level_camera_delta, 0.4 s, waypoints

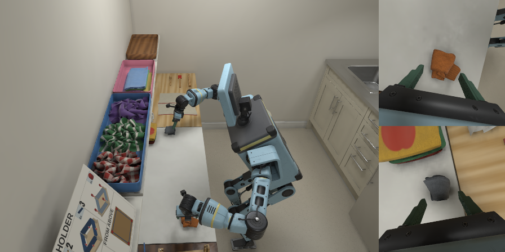R -96 1272 1630, -30 95 -2, -3 1 100, 77. L 11 1276 845, -1 95 32, 100 -1 5, 86. Base. Camera 1348, 1 62 78, 100 -2 0

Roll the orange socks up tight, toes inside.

R485550500500500501500 L500547513499501500500 B500500500
